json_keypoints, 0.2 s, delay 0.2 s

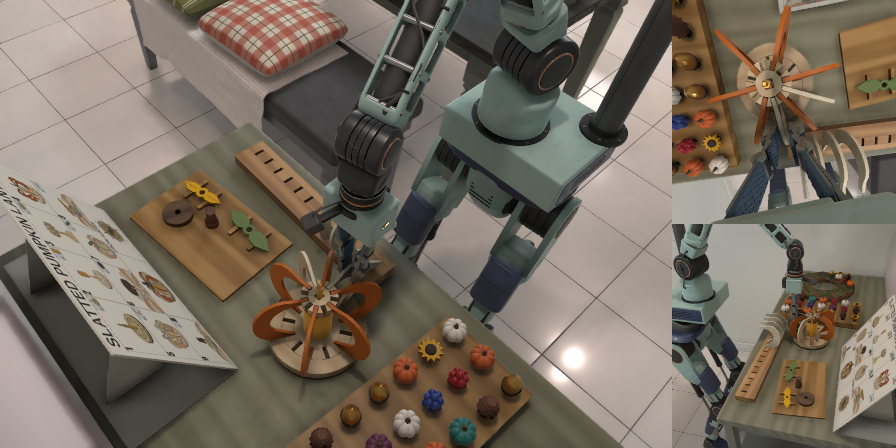R 465 20 129, 0 0 -100, 9 -100 0, 16. Base. Camera 888 368 939, -45 -42 -79, -73 68 6
{"arm": {"points": [465.0, 19.8, 249.1, 463.8, 38.1, 129.1, 466.9, 2.2, 129.0]}, "base": [0.0, 0.0, 0.000]}

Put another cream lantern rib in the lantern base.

{"arm": {"points": [465.0, 19.8, 274.2, 463.8, 38.1, 154.2, 467.0, 2.2, 154.1]}}
